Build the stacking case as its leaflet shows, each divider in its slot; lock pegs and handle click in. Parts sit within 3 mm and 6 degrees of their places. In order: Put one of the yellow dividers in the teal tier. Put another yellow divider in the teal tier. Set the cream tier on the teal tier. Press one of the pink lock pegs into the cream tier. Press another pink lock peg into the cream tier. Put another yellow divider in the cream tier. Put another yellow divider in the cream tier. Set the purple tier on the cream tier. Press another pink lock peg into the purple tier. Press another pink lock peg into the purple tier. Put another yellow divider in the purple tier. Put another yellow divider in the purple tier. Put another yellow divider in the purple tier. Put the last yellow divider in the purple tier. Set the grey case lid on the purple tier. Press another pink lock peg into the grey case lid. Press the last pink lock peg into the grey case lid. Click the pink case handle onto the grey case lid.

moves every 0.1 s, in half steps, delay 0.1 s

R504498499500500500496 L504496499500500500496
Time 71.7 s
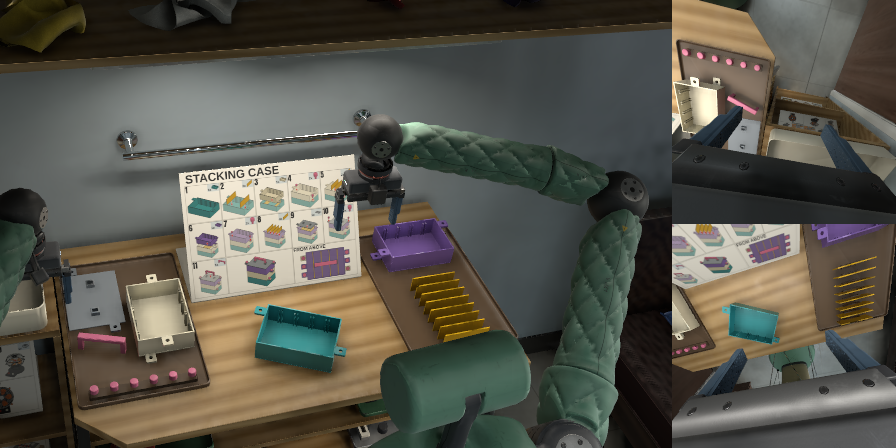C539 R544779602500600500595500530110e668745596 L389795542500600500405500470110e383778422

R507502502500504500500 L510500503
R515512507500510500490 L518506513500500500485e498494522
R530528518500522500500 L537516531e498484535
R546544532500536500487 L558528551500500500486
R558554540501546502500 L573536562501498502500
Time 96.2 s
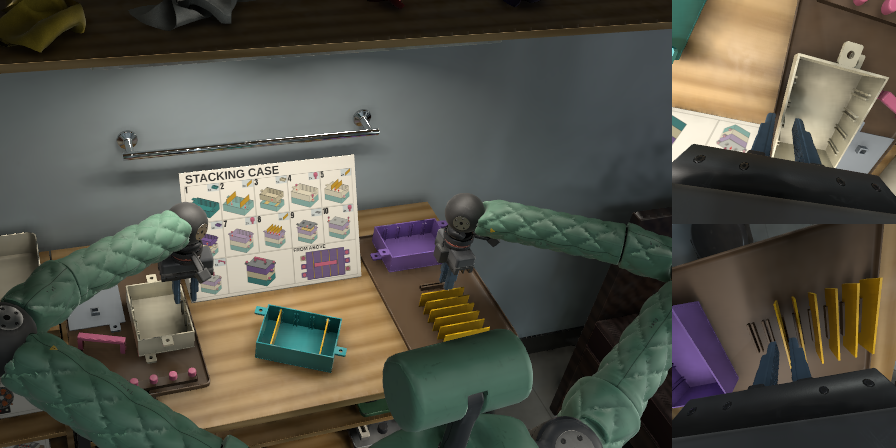C539 R601841628500600500532500405016e717775579 L451839597499600500406499467025e393760487

hold
R499496498
hold
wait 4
R499496496
R497496497
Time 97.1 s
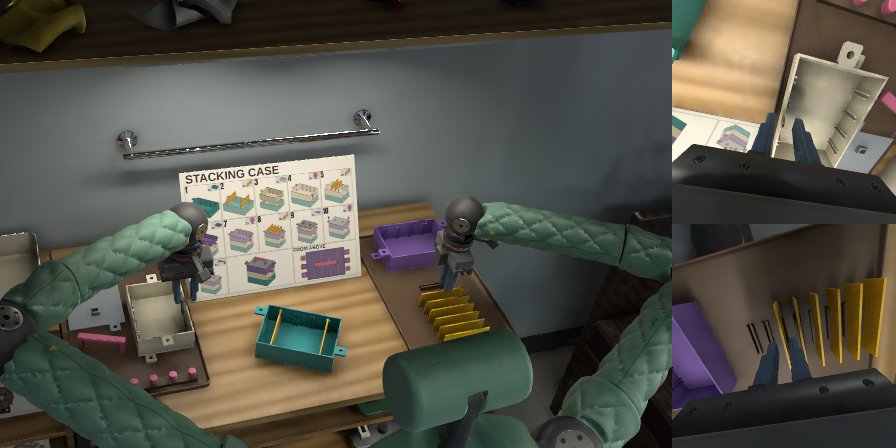C539 R601842628500600500533500405016e717775580 L451839597499600500406499467025e393760487

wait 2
R501498497
L501498497
L504508499
L504522499
L502534499
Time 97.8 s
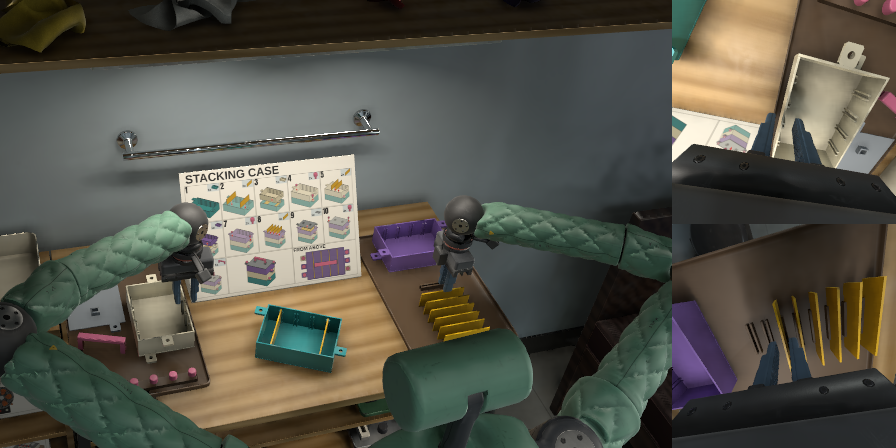C539 R601842628500600500533500405016e717775580 L452840597499600500406499467025e393760487

L501536497501500497500
L501528497e501514515
L499514498e506502515
L501504497e506502515
hold
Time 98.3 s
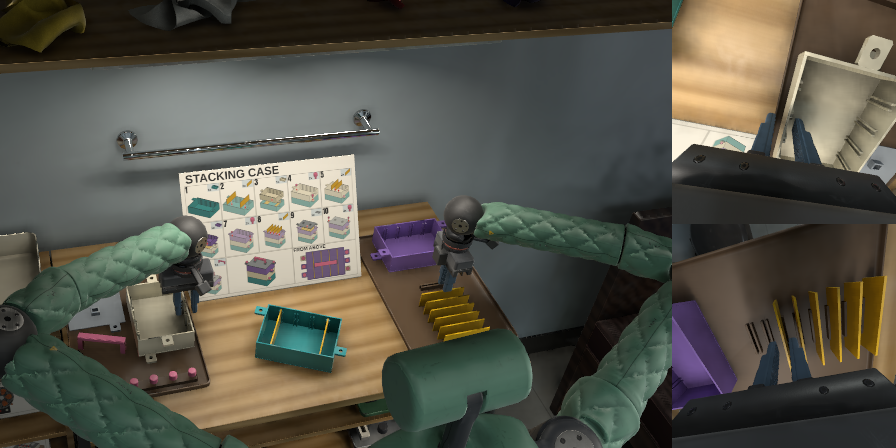C539 R601842628500600500533500405016e717775580 L452848597500600500406500467025e393763489

hold
L499498498500500500475
hold
hold
hold
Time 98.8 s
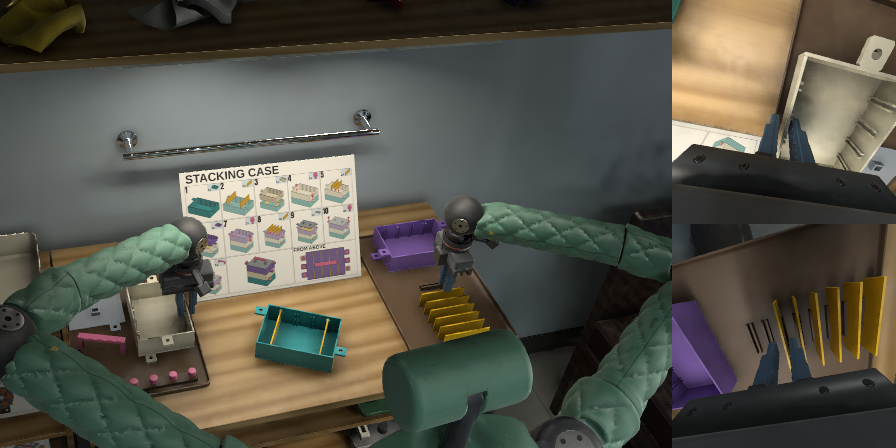C539 R601842628500600500533500405016e717775580 L452849597500600500406500467004e393763489

hold
hold
L499480498
L501460497
L505428496500504500500
L509402490500508500500e509470495
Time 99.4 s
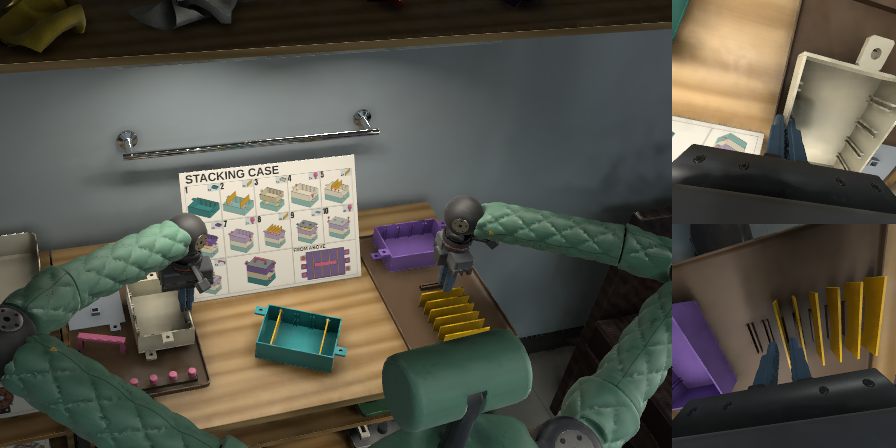C539 R601842628500600500533500405016e717775580 L452845597500600500406500467003e393762488

L522392474501514502500e511460489
L538392460499524503500e510462488
L554416445498538501500e506476487
L568444431500548500500e501486487
L572474426500550500500e499496492
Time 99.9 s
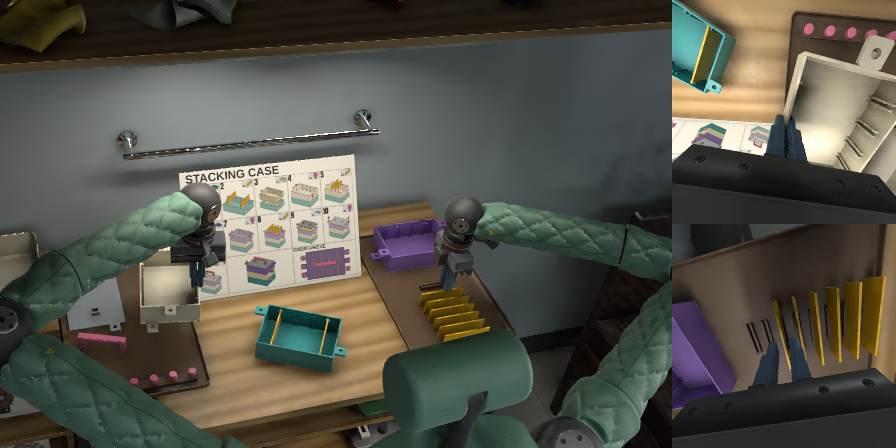C539 R601842628500600500533500405016e717775580 L461819589500600500401500487003e394753481

L573492427497552499500e500498500
L571500434497552499500e503500507
L572498441500552500500e506498515
L566498449500550500500e509496522
L565498456498552501500e511492528
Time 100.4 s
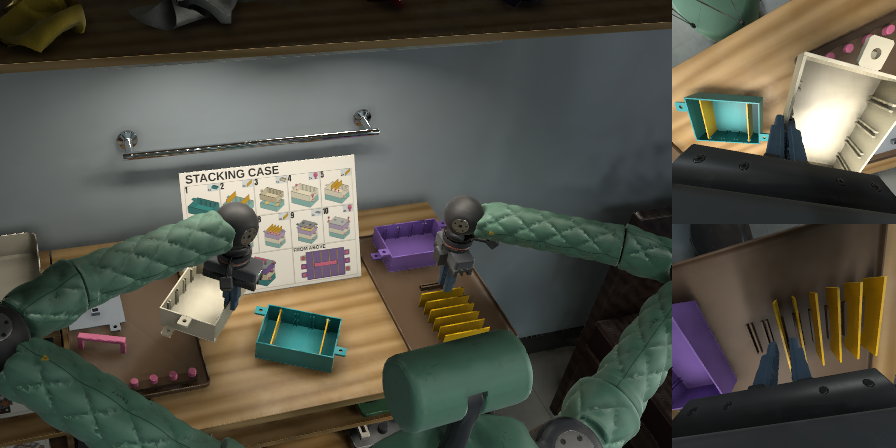C539 R601842628500600500533500405016e717775580 L480816570500600500406500535003e394752478

L560498467498552501500e513496536
L559498475499552498500e515496539
L556498485499550498500e516496543
L552498491500550500500e518496547
L549498499500552500500e519498550
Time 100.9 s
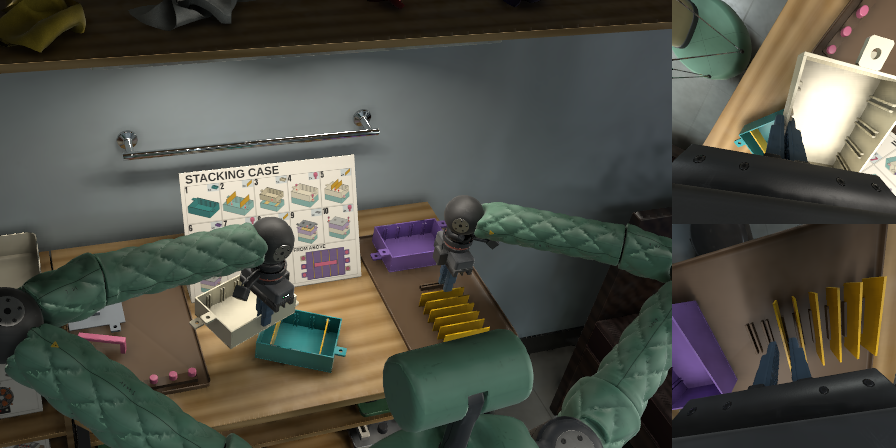C539 R601842628500600500533500405016e717775580 L499816562500600500439500579003e399749488

R499496498 L545496506500552500500e522500554
L542498516502550499500e523504555
L541498523502550499500e524506557
L540506526500550500500e525510561
L538520526500548500500e525516561
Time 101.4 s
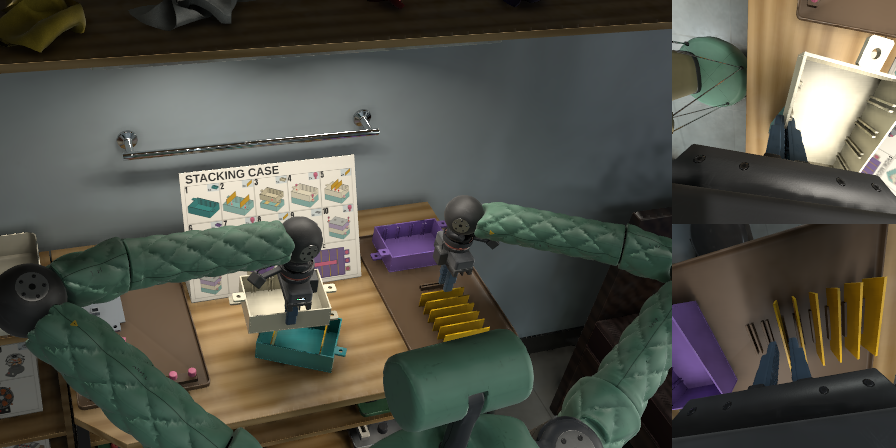C539 R601842628500600500533500405016e717775580 L510816566500600500480500598003e404748500

L533540524502542499500e519526557
L524556519502534499500e515534552
L514560510502522499500e509536540
L506550504502510499500e504532528
L502536499e501524519
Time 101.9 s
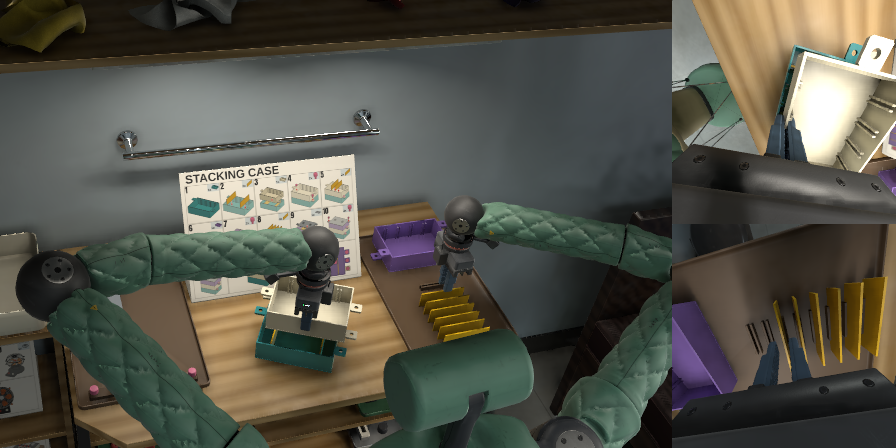C539 R601842628500600500533500405016e717775580 L518830572500600500516500599003e409756514

L499520498e501516513
L499508498e501510508
hold
hold
hold
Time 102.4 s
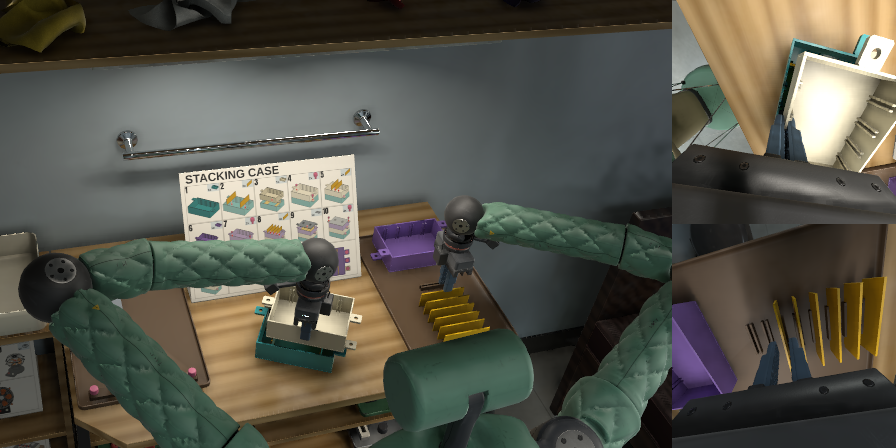C539 R601842628500600500533500405016e717775580 L518834572500600500517500599003e409757515

hold
hold
hold
hold
L497496497
hold
hold
hold
hold
L499498498
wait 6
L490498495
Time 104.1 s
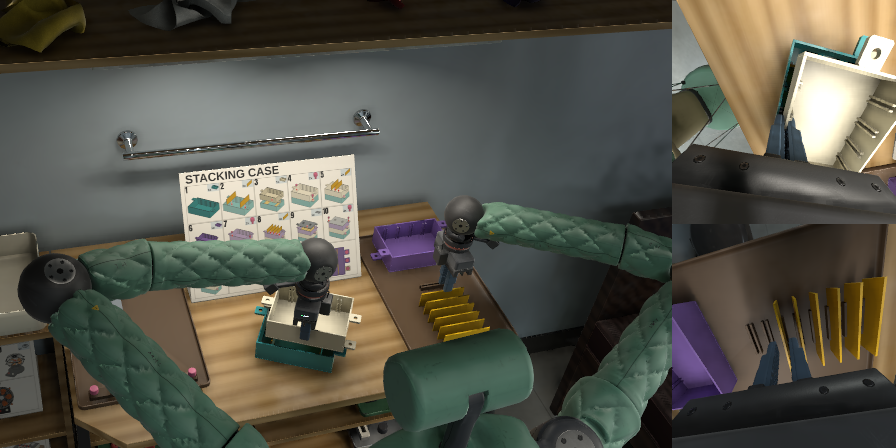C539 R601842628500600500533500405016e717775580 L518834572500600500517500599003e408757515

L479502491
L477504490
L480506493
L490506495
L497506497
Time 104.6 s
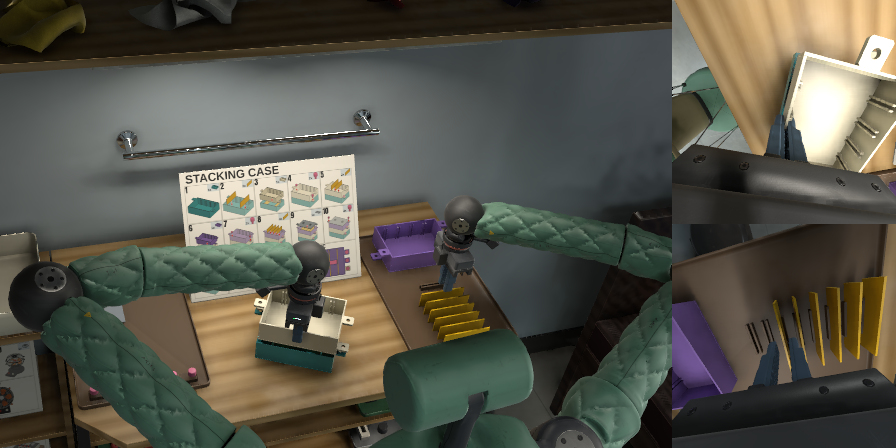C539 R601842628500600500533500405016e717775580 L514836571500600500517500599003e405759511

L499504498
L499504496
L499502496499500498500
hold
L499498498
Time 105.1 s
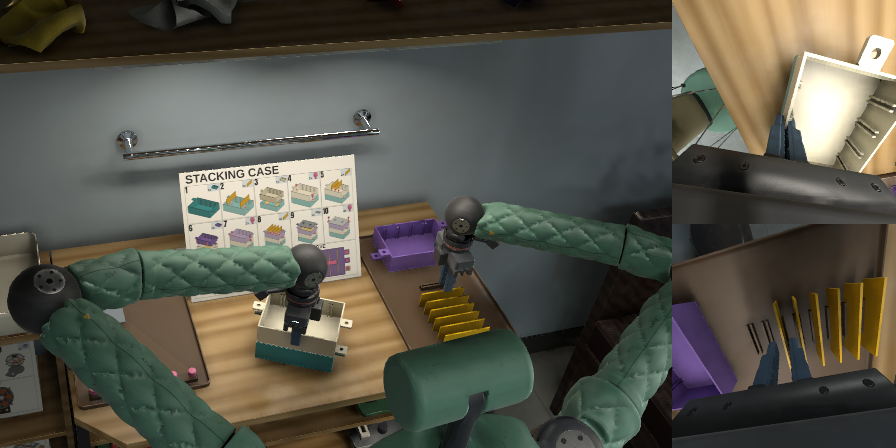C539 R601842628500600500533500405016e717775580 L513837571500600500517500599003e405760511

hold
L499498498500500500521
hold
hold
hold
hold
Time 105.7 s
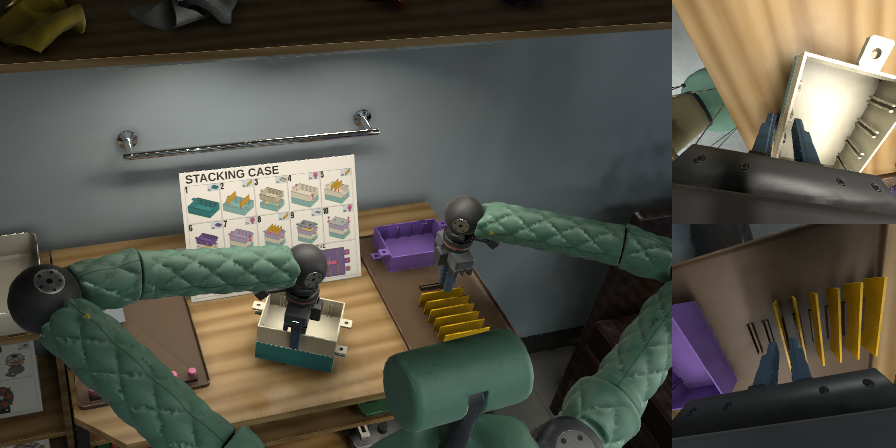C539 R601842628500600500533500405016e717775580 L513837571500600500517500599024e405760511

hold
L499484498
L499464496e502486495
L490436491e496476478
L477420479e488478462
L447432456e462496429
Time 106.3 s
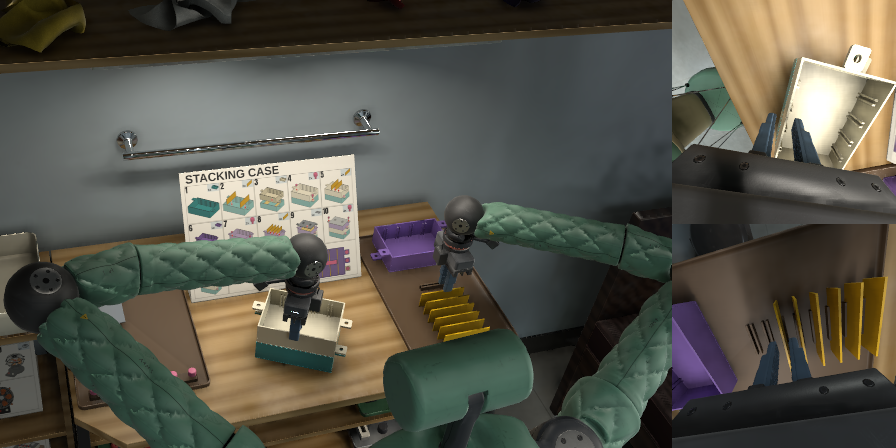C539 R601842628500600500533500405016e717775580 L512828570500600500517500599024e405757508

L418462437e445518401
L404490427e438538387
L401506426e441552383
L400514433e446558381
L396518441498500501503e455564380
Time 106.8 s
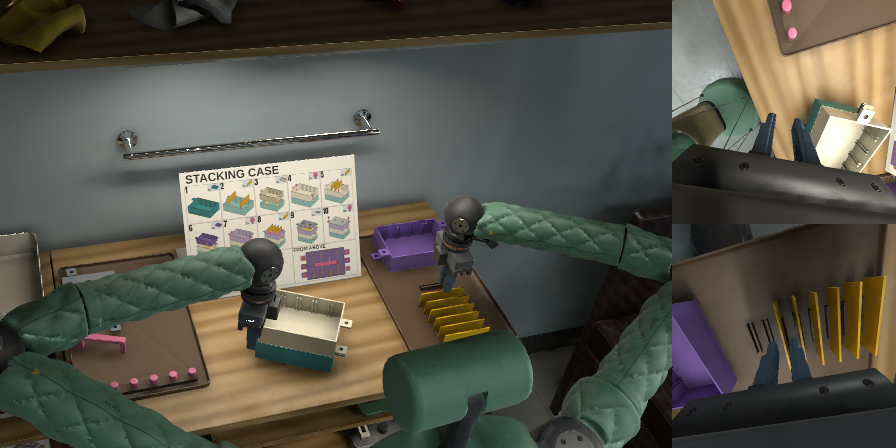C539 R601842628500600500533500405016e717775580 L489822552500600501517499599024e390762479

L392518447e461570380
L389516455e471570385
L383518463e478568386
L381518473e487566398
L380516481e495554412
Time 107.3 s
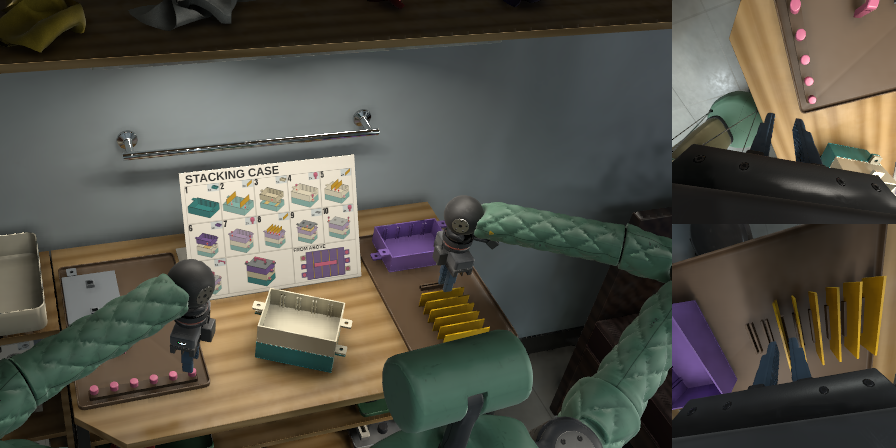C539 R601842628500600500533500405016e717775580 L458827540501600500517500599027e381781445

L379516490
L377518497
L379522503
L391530505
L408540505
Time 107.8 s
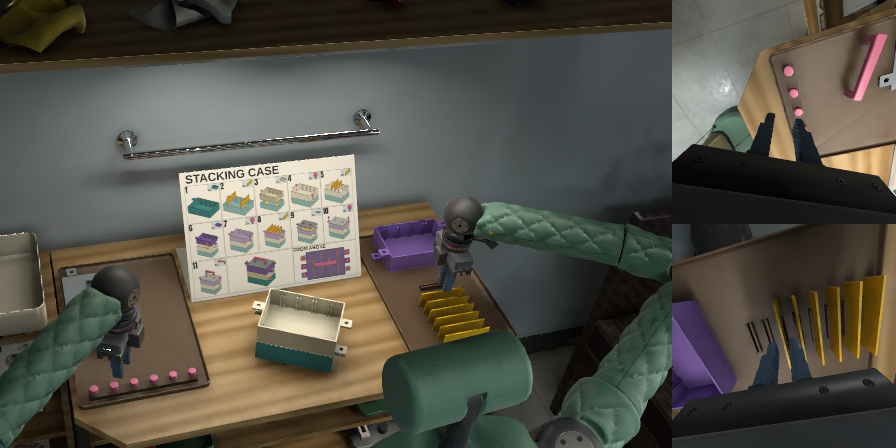C539 R600842628500600500533500405016e717775580 L425833539501600500517500599027e381795423

L436548505
L461548504
L481536501
L494522500
L500510500
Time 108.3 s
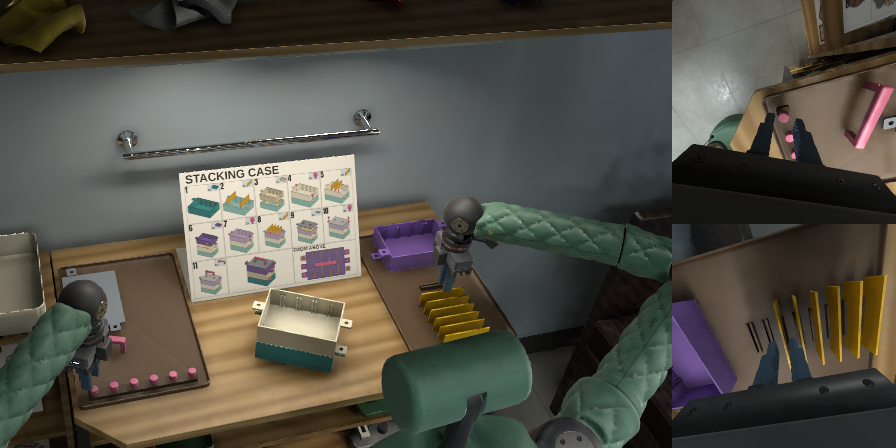C539 R600842628500600500533500405016e717775580 L412845540500600499517500599027e381799418

hold
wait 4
L504496499
L506496500
hold
hold
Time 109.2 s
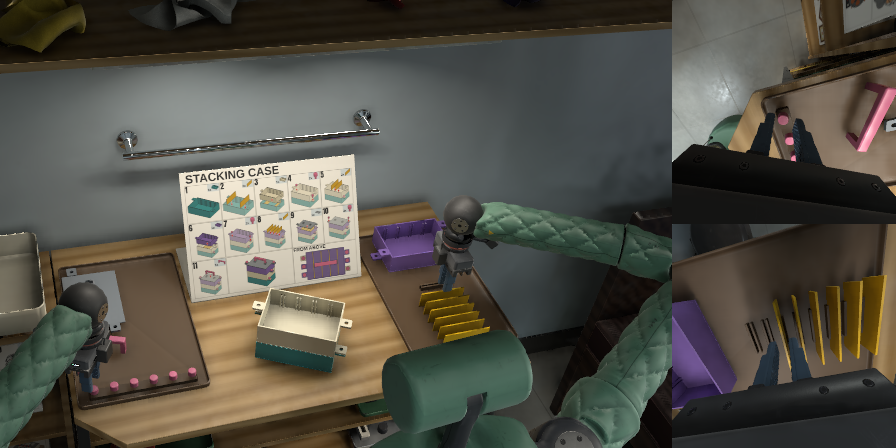C539 R600842628500600500533500405016e717775580 L412846540500600500517500599027e381799418

hold
L504510499
L506522498502498499500
L505522496
L503516497500500500500
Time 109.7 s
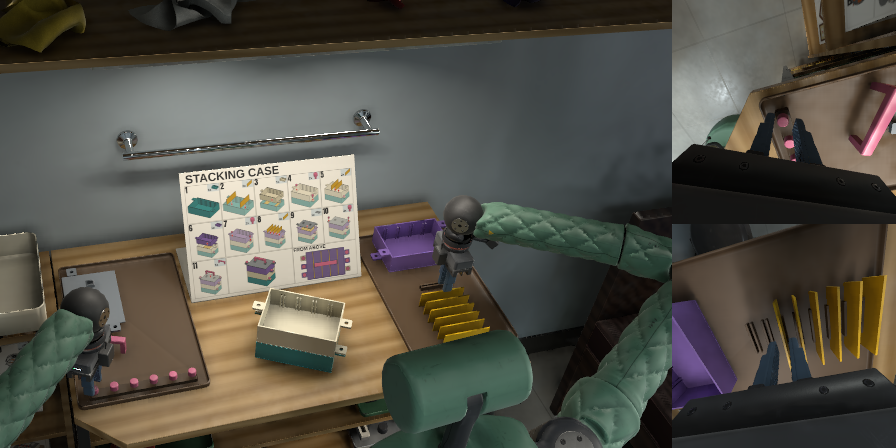C539 R600842628500600500533500405016e717775580 L413850540500600500516500599027e381800418

L502508499
hold
hold
L502496499500500500473
hold
hold
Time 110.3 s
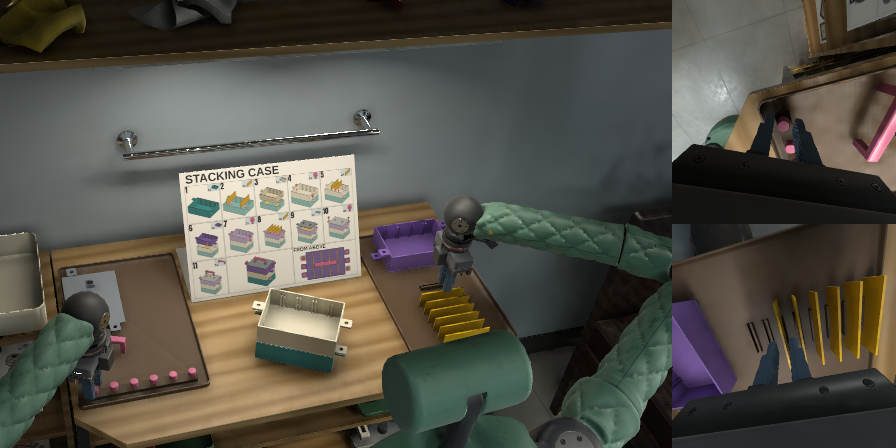C539 R600842628500600500533500405016e717775580 L413852540501600500516500599027e381800417

hold
hold
hold
L503482497
L504462499
L516436509
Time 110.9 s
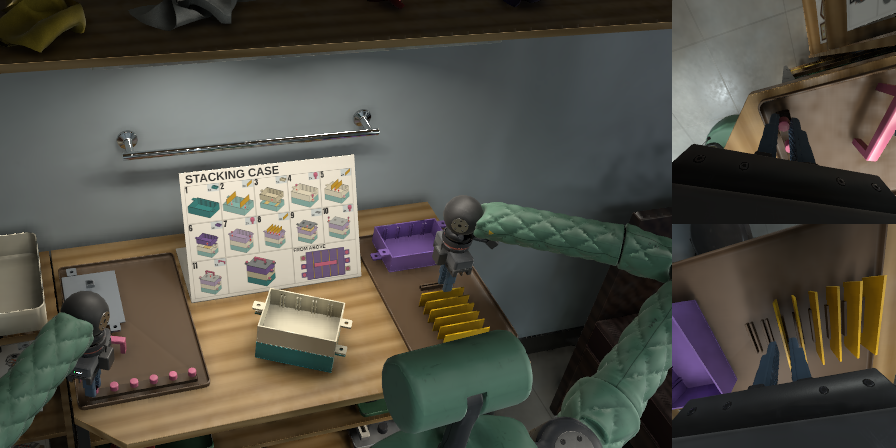C539 R600842628500600500533500405016e717775580 L413851540501600500516500599015e381800417

L531418520e494466547
L556420541e492448574
L579436556e493438595
L593454565
L596466568
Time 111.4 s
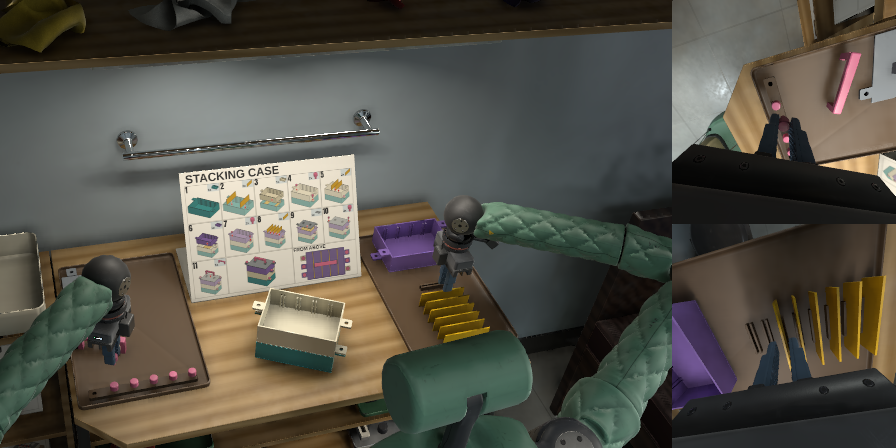C539 R601842628500600500533500405016e717775580 L424832548500600500516500599015e380790431

L599470569e509440621
L597470570e516440620
L597470570e522444620
L599472569e530448623
L601472569e535452621
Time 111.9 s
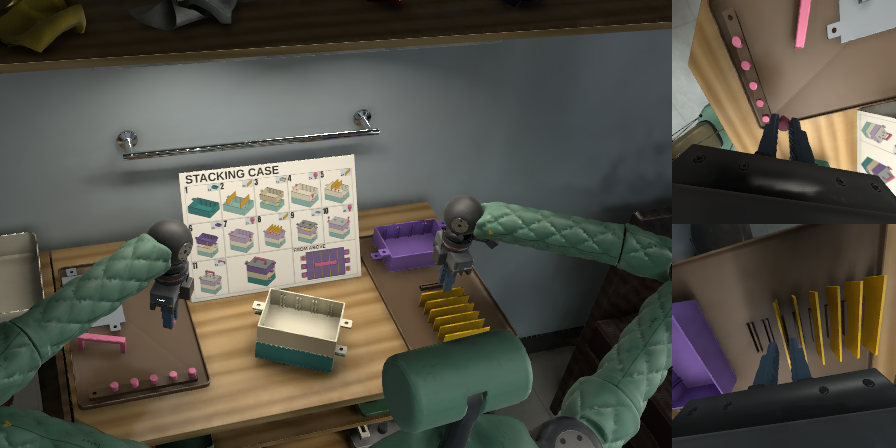C539 R600842628500600500533500405016e717775580 L454824570500600500516500599015e385771468

L599472569e543452620
L597474570e548456616
L595478569e554462614
L594492567e555474612
L585512562e554488604
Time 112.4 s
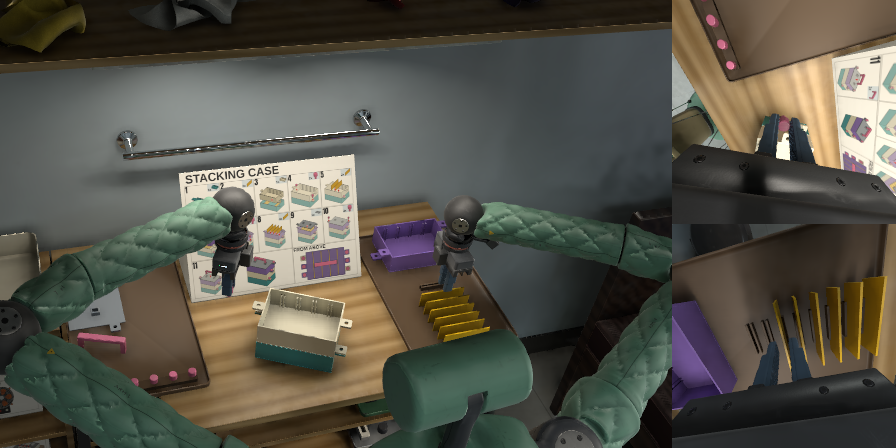C539 R601842628500600500533500405016e717775580 L478818588500600499516501599015e395760493

L561540543
L529562521
L508566503
L499554498e503524520
L499534496
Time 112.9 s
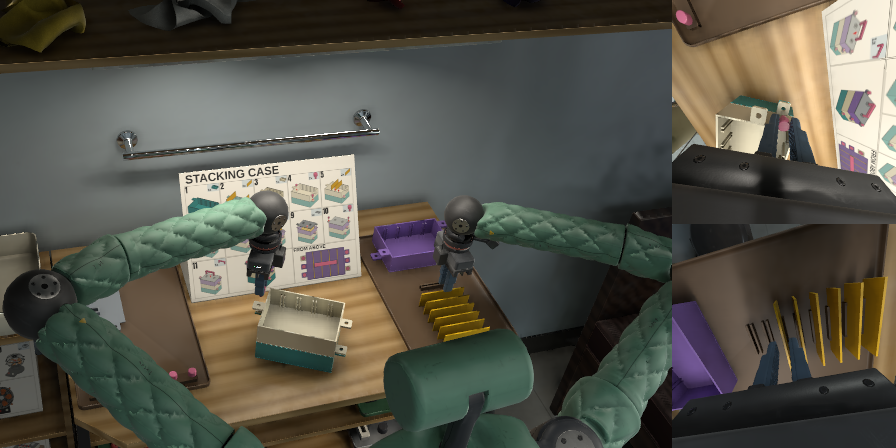C539 R601842628500600500533500405016e717775580 L492830598500600500516500599015e403763509

L501518497
L499508498
hold
hold
hold
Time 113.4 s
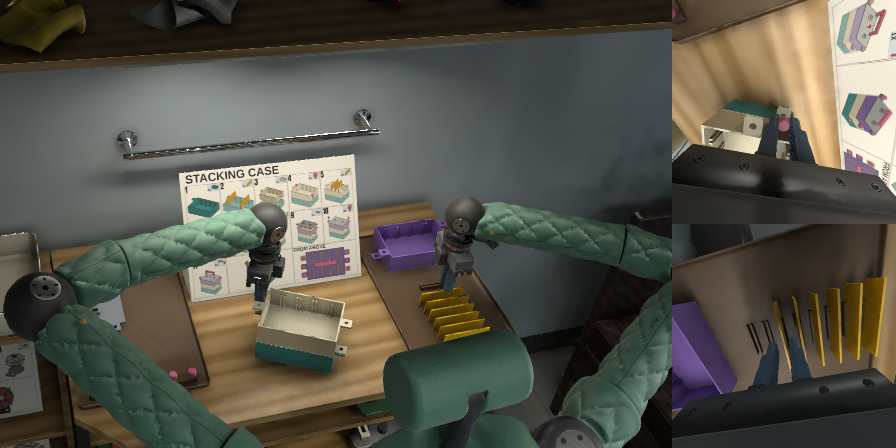C539 R601842628500600500533500405016e717775580 L493836598500600500516500599015e403764510

hold
hold
hold
L497498497
hold
hold
L499498496
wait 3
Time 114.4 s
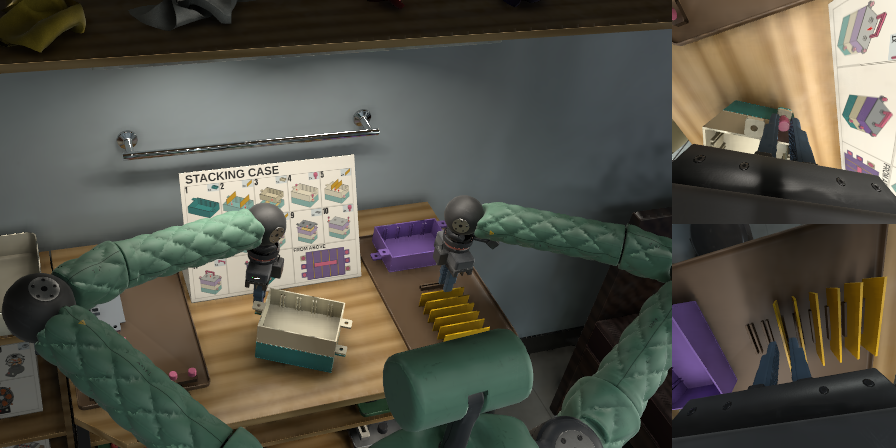C539 R601842628500600500533500405016e717775580 L492836598500600500516500599015e403764510

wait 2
L501500497
L504504499
L506506498
L503504497
L499504498
L499506498
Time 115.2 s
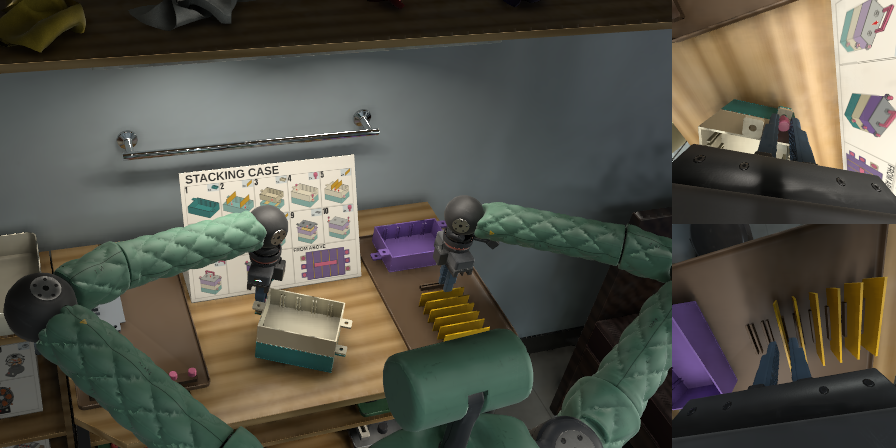C539 R601842628500600500533500405016e717775580 L493838598500600500516500599015e403765511

L499506498
hold
hold
L499500498
L499506498
L499514496
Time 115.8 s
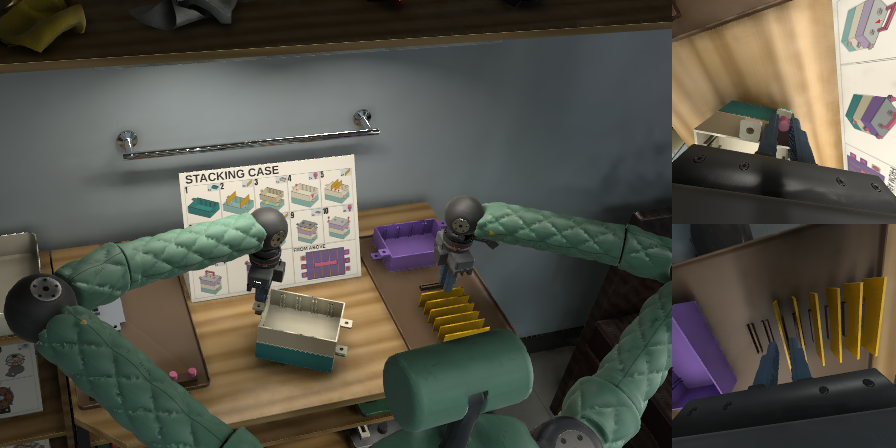C539 R601842628500600500533500405016e717775580 L493839598500600500516500599015e403766511

L499516496
L499516498
L499516498
hold
L499510498
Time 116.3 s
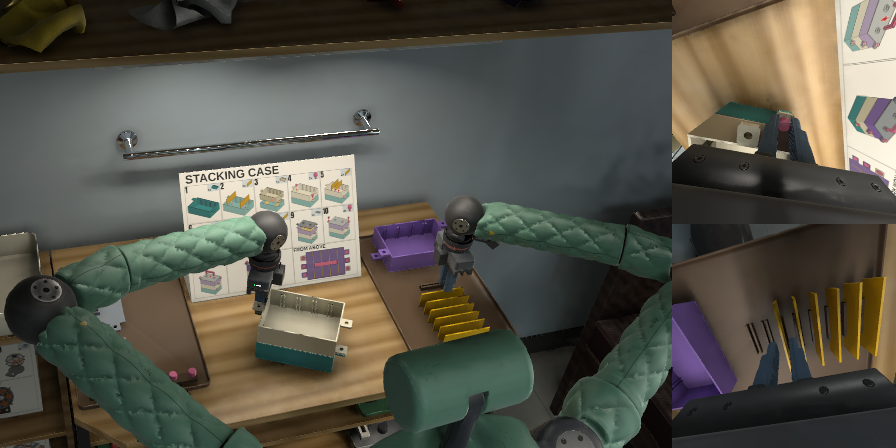C539 R601842628500600500533500405016e717775580 L493841598500600500516500599015e403767512

L499508498
L499502498
L499496498
hold
L499496496
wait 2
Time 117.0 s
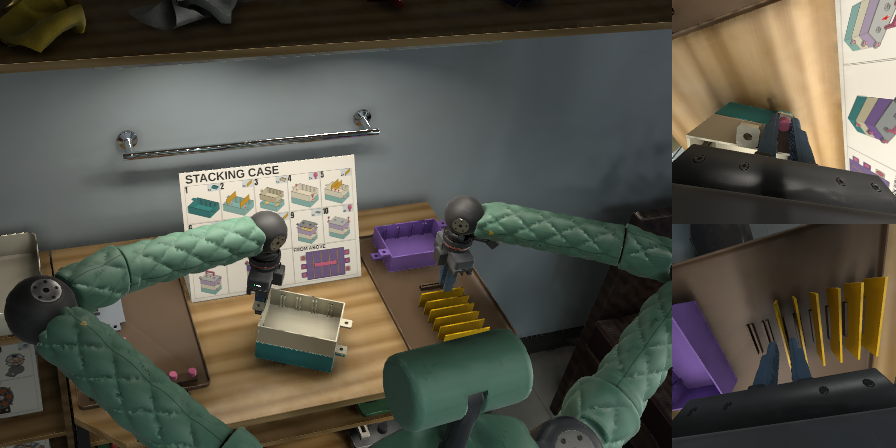C539 R601842628500600500533500405016e717775580 L493841598500600500516500599015e403767511

L499498498496500501508
L499500498494500502510
L499500498494500500503e511500517
L499498498494500500500
hold
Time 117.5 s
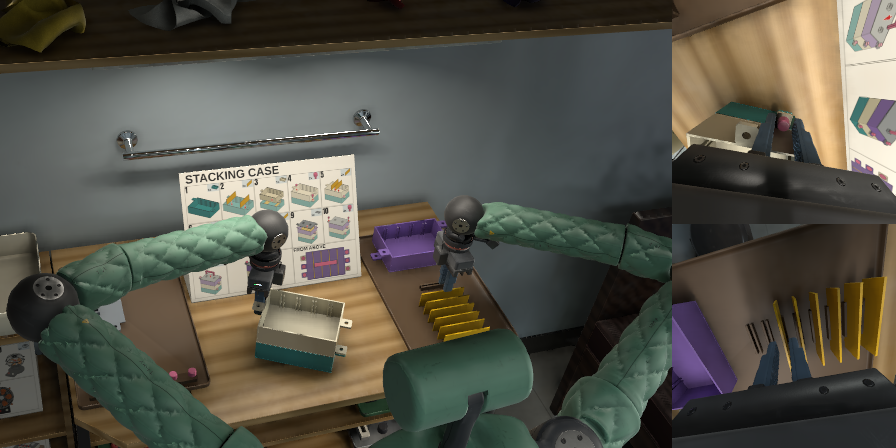C539 R601842628500600500533500405016e717775580 L493841598500600497516503599025e404767513

hold
hold
hold
L497484497
L493466498
L494438500
